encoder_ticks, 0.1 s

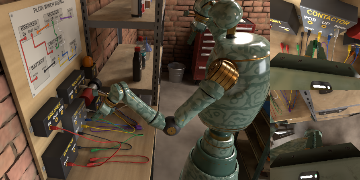R joints 131 36 -67 136 -98 118 -133, 264 -105 418, 32 12 -94, 35 -94 0, 6. L joints 35 16 10 98 41 -108 40, 594 418 147, 61 19 -77, 29 -96 -1, 14. Torso joints 355. Base. Camera 64 1118 794, 35 -79 -50, -92 -40 0
3540,2459,1291,3590,929,3389,532,6,2448,2230,2164,3160,2517,815,2503,14,355,0,0,2048

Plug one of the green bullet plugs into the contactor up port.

3540,2458,1291,3589,929,3389,533,8,2497,2229,2129,3085,2496,861,2486,0,355,0,0,2048
